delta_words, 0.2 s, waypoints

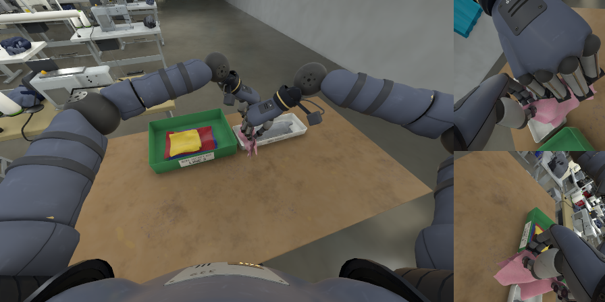R 93 376 357, -4 99 13, -99 -2 -15, 0, tips 16 44 122, 21 59 125, 4 57 125, -13 54 122, -27 55 109. L 78 377 458, 0 99 14, -99 2 -15, 0, tips 16 -44 122, 21 -58 125, 5 -59 125, -13 -55 122, -27 -58 109. Base. Head 0 52. Camera 617, 0 79 61, 100 0 0

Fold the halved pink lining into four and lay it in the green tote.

R left 28 up 2 away 16 tipaway 2 ccw 1 tipleft 1t501512495i499489496m500497499r500499500l500500500 L left 30 up 2 away 16 tipaway 1 ccw 1 tipleft 1 close 1t501489496i499509497m500503499r500500500l500499500 B500500500
